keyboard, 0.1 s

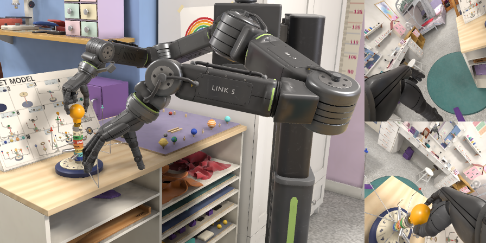R -320 328 1273, 0 100 0, -76 0 -65, 30, tips 12 9 105, 13 65 105, 5 38 59, -8 35 52, -18 34 48. L -124 309 777, 0 100 0, 100 0 3, 81, tips 13 10 103, 18 -89 104, 3 -90 105, -11 -90 102, -24 -88 86. Base. Camera 525, 1 27 96, 100 -2 0

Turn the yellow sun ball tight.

R> z6 thumb -2 -1 -1 index 2 0 0
